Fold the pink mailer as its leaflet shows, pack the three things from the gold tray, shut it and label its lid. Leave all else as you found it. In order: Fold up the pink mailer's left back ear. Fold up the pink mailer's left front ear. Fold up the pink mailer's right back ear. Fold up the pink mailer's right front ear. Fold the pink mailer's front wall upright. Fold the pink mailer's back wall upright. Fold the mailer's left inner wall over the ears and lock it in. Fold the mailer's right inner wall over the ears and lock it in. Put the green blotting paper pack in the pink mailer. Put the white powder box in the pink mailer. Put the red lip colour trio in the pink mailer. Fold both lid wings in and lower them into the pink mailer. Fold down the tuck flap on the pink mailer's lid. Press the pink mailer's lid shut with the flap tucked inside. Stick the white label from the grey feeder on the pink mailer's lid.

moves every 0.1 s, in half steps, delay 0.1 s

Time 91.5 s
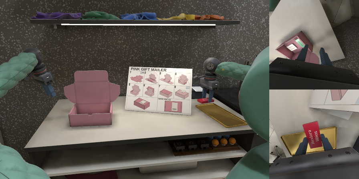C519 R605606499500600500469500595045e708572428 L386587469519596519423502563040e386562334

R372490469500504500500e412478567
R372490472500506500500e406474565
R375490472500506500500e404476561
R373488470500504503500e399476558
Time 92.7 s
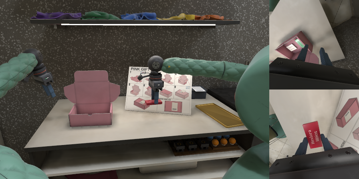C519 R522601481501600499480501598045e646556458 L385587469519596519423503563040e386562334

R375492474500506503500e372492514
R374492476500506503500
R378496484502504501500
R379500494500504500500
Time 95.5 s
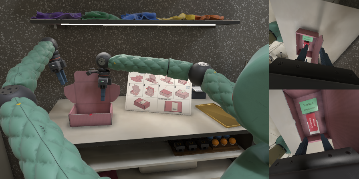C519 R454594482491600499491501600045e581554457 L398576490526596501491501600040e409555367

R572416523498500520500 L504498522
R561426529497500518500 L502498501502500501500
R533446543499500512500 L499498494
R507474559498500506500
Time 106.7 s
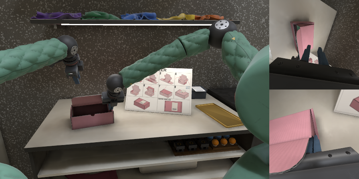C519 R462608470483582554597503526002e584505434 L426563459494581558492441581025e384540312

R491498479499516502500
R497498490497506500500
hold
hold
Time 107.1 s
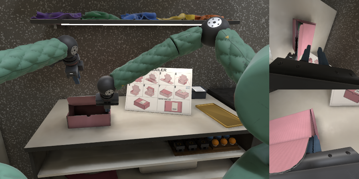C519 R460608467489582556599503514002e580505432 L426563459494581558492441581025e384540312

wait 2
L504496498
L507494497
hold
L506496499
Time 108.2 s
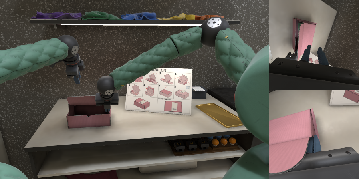C519 R460608467489582556599503514002e580505432 L427563459494581558492441581025e384540312

hold
hold
hold
R503490492
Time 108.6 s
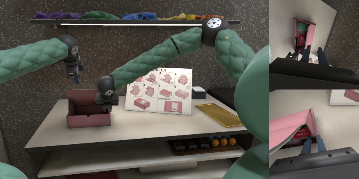C519 R460608467489582556599503514020e580505432 L427563459494581558492441581025e384540312

R504476484
R508462476500498500500
R512450469e508484489
R521452474500490500500e525484493
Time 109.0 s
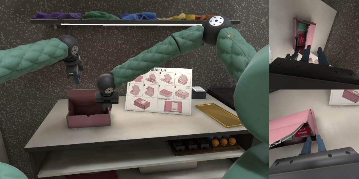C519 R460604464489582556599504515020e582503431 L427563459494581558492441581025e384540312

R539466486499474502500e561496514
R556484508499456502500
R561500534499440502500
R550512553499432502494e614570567 L510498503
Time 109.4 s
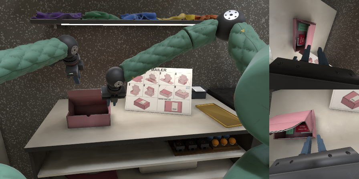C519 R469597462475582551592504539020e604502435 L427563459494581558492441581025e384540312

R524514569499434502500e586582565 L521496505496500499500
R502512573500438500489e556592563 L529494508491498499503
R493512574500442500500e537600561 L535494510490498500500
R493510571500446503500e527606559 L543492512490498500500
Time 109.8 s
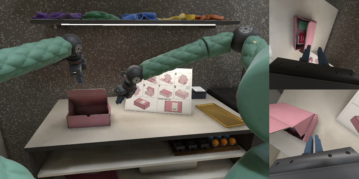C519 R474600475456583535567505574008e618515445 L431563461495583555491444583026e385538315

R494510570500446503500e516614556 L546490511488498499500
R494510570500446503500e503618551 L548492512488498499500
R494510570500446503500 L546492511488498499500
R488514565500448503492 L546492511487498498500e531484552
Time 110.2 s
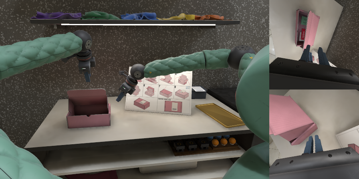C519 R472603493444582510526506596008e624542458 L441562464494588547489452587028e392532326

R481520558502450501500 L543492512488500499500e531484552
R465526539502458501500 L531494508493500500500e524492542
R449532515502470501500 L516494502
R444534499502480501500
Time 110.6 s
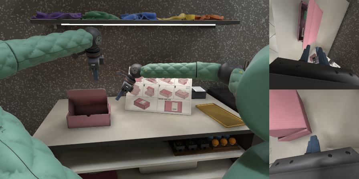C519 R467608504443582492495506600000e617556462 L449561467494591541489459590028e396529331

R449526495502486501500
R466516495502492501500
hold
R501498498
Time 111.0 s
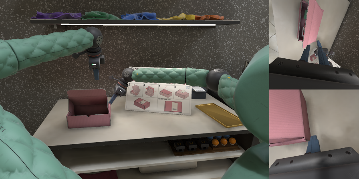C519 R457615505444582486483506598000e605563463 L449561467495591541488459590028e396529332

hold
hold
R501498498
L502500497500500500503
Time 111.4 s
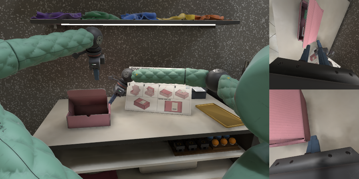C519 R456615504444582486483505598000e605563463 L449561466495591541488459590028e396529331

R498500496 L504510481510500500500
R494504495 L506522465522500504505
R489508492 L503530455526500504500
R487510491 L503534458528500503503
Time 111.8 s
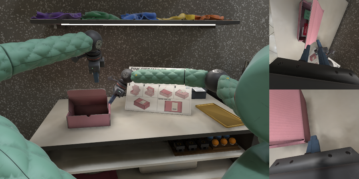C519 R455616504444582486483505598000e604564463 L449564463494588548489452587028e393531326

R487512491 L502534480519500501500
R489514492 L503532502509500501495e494520505
R493510493 L504528518
R497504490 L502526521500500500495
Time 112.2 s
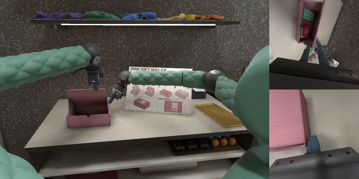C519 R452619502444582486483506598000e601566463 L449573459492580560490439579027e387537319

R500498490500500500500 L500522517
R501496491 L499518512500500500495
R502496494 L501508506
L502500501500500500495
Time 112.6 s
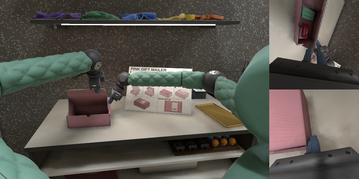C519 R451620501444582486483506598000e601566463 L449578462492580560489440579017e387539321

R504496498
L503496500502500501497
hold
L504498498500500500497
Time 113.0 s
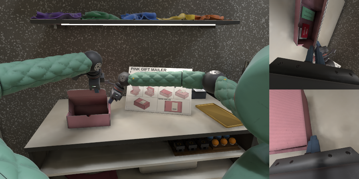C519 R451620500444582486483506598000e601565463 L449578463492579560489439579009e387539321

hold
L503498500503500500497
L501498498520500502500
L502500497540500506500e479532475
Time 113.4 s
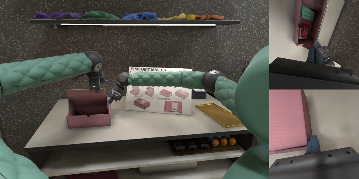C519 R451620500444582486483506598000e601565463 L449578463492579561489439578002e387539321

L501502496551500507505
L502504497553500509500
L504506501551500507500
L504506505551500507500
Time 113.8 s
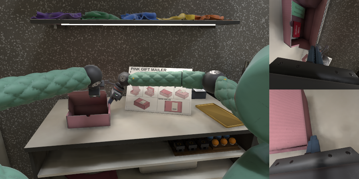C519 R451620500444582486483506598000e601565463 L448579462488550586494413549003e380551312

L504508508551500507500e479588502
L504514508548500505505e486590512
L504530501528500503500
L505550494503500500500
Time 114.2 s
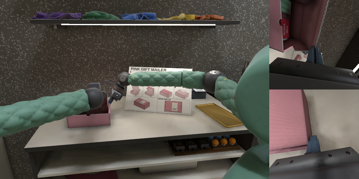C519 R451620501444582486483506598000e601565463 L448582462487517598497402517002e376567311

L506562492484502498505
L504566498472502497513
L502562504464500496500e509472521
L501558508459500495512e515460531
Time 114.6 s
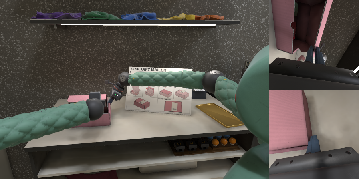C519 R451620501444582486483506598000e601566463 L449591460487523596497403523010e376569310

L503542510464500496500e515460531
L504530508472500495500
L504516505482500497500
L502504501493500500503
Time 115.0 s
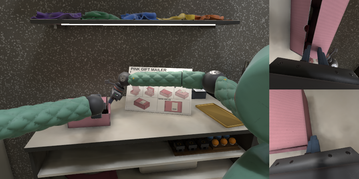C519 R451620501444582486483506598000e601566463 L449601461488546588494411545024e378561314

L504488481
L508470459496500499505
L509448450484500498500
L508432454470500498505
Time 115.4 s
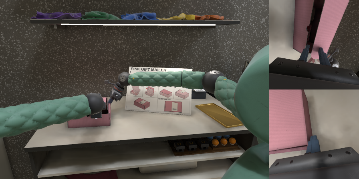C519 R451620501444582486483506598000e601565463 L449599457489549587493413548032e378559311

L507426470456500496500e518444513
L504424488449500493500e521468542
L501432508440500491504e531472577
L499444536428500490500e553458617
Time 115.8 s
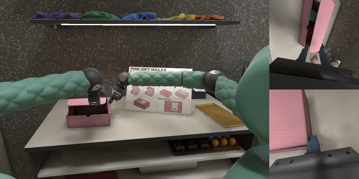C519 R451620500444582486483506598000e601566463 L450583450491576564490435575041e383546315

L497454555425500491503
L497468562433500491500
L498478550450500494500
L499490522477500498500
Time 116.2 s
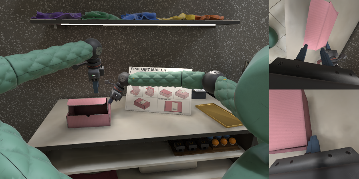C519 R451620501444582486483506598000e601566463 L449575461498597522487478597044e394539336

hold
hold
hold
hold
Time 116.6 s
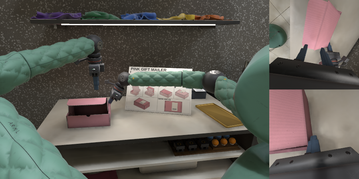C519 R451619500444582486483506598000e601565463 L448574463499599512487488598044e398537342

hold
R504498501 L503500502
L503498502
R503496500
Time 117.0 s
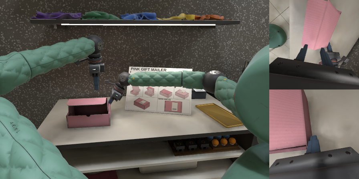C519 R452620501444582486483506598000e601565463 L449574464498599512487488598044e398538343

hold
hold
L502520497496500499500e506512519
L502542497491500499500e505520524
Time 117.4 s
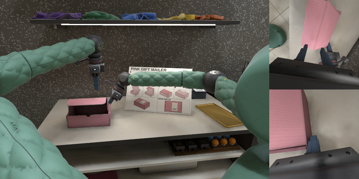C519 R451620501444582486483506598000e601565463 L448576464499599511487489599044e398538343

L501556498491502499500
L501560498491502499500
L502552497493502500500
L504538498500500500500
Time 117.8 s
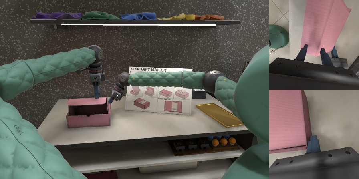C519 R451620501444582486483506598000e601565463 L448588464500600504488496599044e398542345

L502522504525500503500e483520486
L500518507547500507500e467522457
L499516504554500507500e462530450
L501518506550500506500e464536454
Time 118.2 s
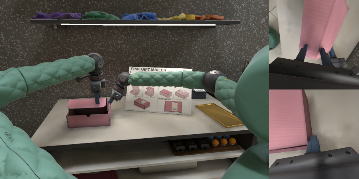C519 R452620501444582486483506598000e601565463 L448594465497596527488473596044e393546339

L500516510539500504500e475534472
L502518514528500503500
L502516518512500501500
L500514520496500499500
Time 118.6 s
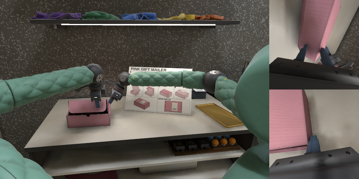C519 R451620501444582486483506598000e601566463 L448598467494586550490449586044e387551331

L500512520484500498500
L502512518481500499500
L502508511488500499500
hold
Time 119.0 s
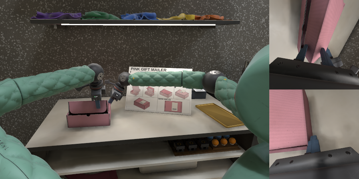C519 R451620501444582486483506598000e601566463 L448601471495591541489459590044e389551336

hold
L502506497512500501500
L503514492523500502500
L502518487534500505500e476528465
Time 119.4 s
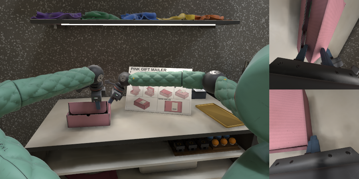C519 R451620501444582486483506598000e601565463 L448602470495589546490454588045e389552336

L504516481534500505500
L504516478491500499500
L504518478446500493500
L508518486439500493500
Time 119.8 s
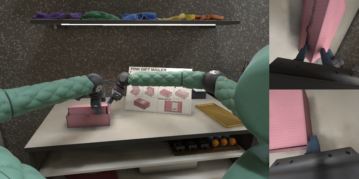C519 R451620500444582486483506598000e601565463 L448606466495586550490450586044e385555329

L507522490450500494500e535496567
L503522492466500495500e527502551
R501494496 L502516494480502498500
L501508496
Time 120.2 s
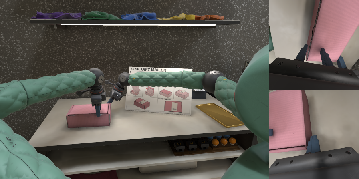C519 R451620501444582486483506598000e601565463 L448611465498598520489480597044e391552340

L502504497497500500500
hold
hold
hold
R516464509 L498468506498500499489
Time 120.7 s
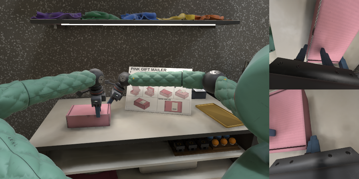C519 R451620501444582486483506598000e601565463 L448612464498598518489482598044e392553341

R532430518500502500500e507482497 L488440513498500496479
R556416521504504501500e530464497 L465432521497500490500
R578424514513504499510 L437442529494502484482
R599448507520504500507 L414460534491502479500
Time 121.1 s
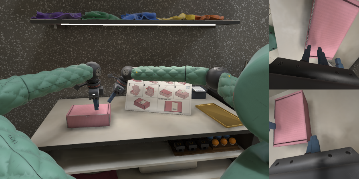C519 R458609504444582488485504599000e607559462 L444603468502599516489485598023e393551342

R616470500526502499508 L402472538490502476494e511530535
R628480496528502498500 L396476541490502473500e518530543
R632480491528502498504 L400472539492504474494e526532556
R632480491528504498500 L413476531492504477500e533528563
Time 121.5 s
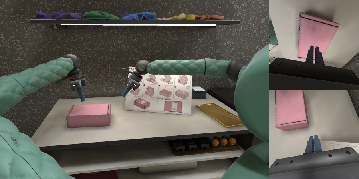C519 R482601505444583504487486598006e633549459 L423596476521597508488494599006e394555346

R629480492528504498500 L431480524494502484500
R627478491528502498500 L463488513497500490500
R629480492528502498504 L490496503
R626480492527502497500e606510456
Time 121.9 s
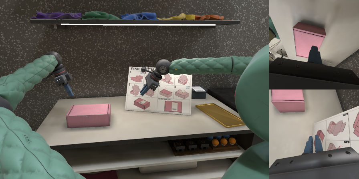C519 R514596503445579527489462592013e669546447 L407592482535594503490501599000e398558354

R625480494527502497500e601514452
R628482496528504498500e605528447
R629484499528504498504e604542444
R629486502528504498500e599550441
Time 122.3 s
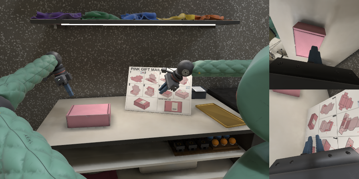C519 R539593502447573542491445583013e689549437 L408592482535594503490500599000e398559354

R625486504528504498500e594556437
R628488504530504497500e591564432
R628486504530502497505e587572427
R624484503528502498500e579576424
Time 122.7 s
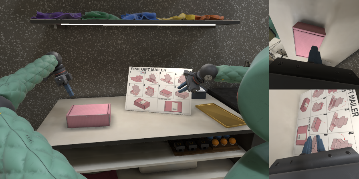C519 R572590503449561561492426567022e718567416 L408592482534594503490500599000e398559354

R626486507528504498500e573576419
R617490523528504498500
R603496545528504498504
R592502571530504499500
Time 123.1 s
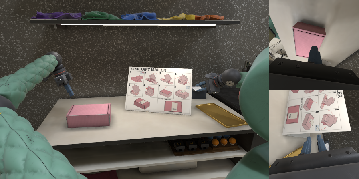C519 R595588506451549572492415552022e730580402 L408592482534594503490500599000e398559354

R582508591530504499500
R578510601528504498500
R575510598528502498504
R565512594528502498500
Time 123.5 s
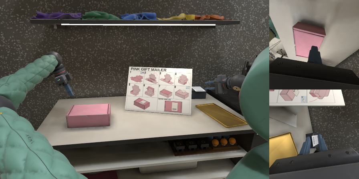C519 R617591528454530583492405530030e734587395 L408592482534594503490500599000e398559354

R550518588523504499500
R521524570514502501500
R499524546
R494512523
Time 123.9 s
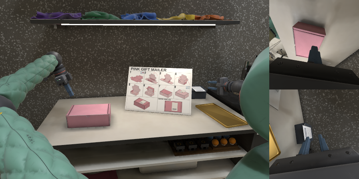C519 R626596546455518587492402516030e731585400 L408592482534594503490500599000e398559354

R496498505
hold
hold
hold
